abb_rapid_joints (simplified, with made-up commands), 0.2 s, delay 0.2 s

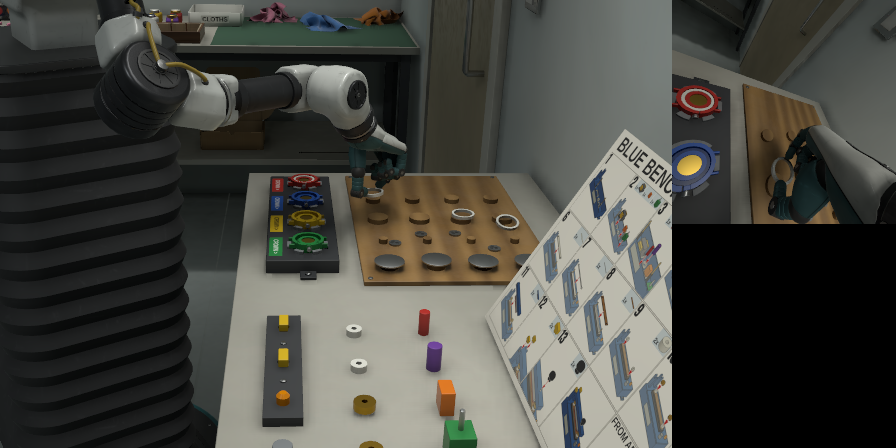R joints -22 50 115 42 -48 -3, 365 -379 41, 3 -7 -100, 93 37 0, 19, tips 17 23 106, 17 70 108, 6 43 69, -10 41 61, -21 40 55. Torso joints 457. Base. Camera -411 -1452 551, 50 77 -39, 84 -54 2
MoveAbsJ [-22.2,49.7,115.3,42.2,-47.9,-2.9], v10, fine, tool0;
g_MoveTo 18.8;
Set_thumb [16.7,22.8,106.5];
Set_index [16.8,70.2,108.1];
Set_middle [6.3,43.1,68.6];
Set_ring [-9.7,40.9,61.1];
Set_little [-21.4,40.2,55.4];
Set_torso [457.5];
Set_base [0.0,0.0,0.0];

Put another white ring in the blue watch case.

MoveAbsJ [-35.0,38.9,129.3,21.3,-50.9,1.6], v500, fine, tool0;
g_MoveTo 15.2;
Set_thumb [16.6,24.5,105.7];
Set_index [16.8,67.3,107.1];
Set_middle [6.3,43.1,69.2];
Set_ring [-9.9,40.6,61.6];
Set_little [-21.1,40.2,55.3];
Set_base [0.0,-0.1,0.0];
